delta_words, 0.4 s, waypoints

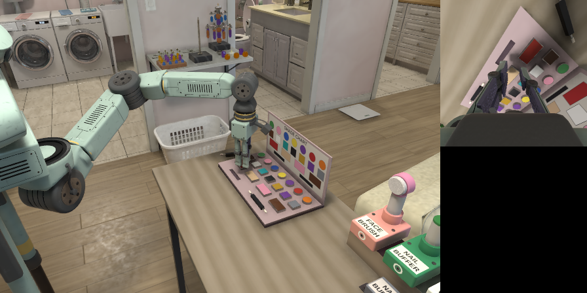R 62 578 871, 0 100 -1, 50 1 87, 23. Base. Camera 1492, -2 52 85, 100 3 0

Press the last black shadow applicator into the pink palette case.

R left 22 down 11 away 109 ccw 26
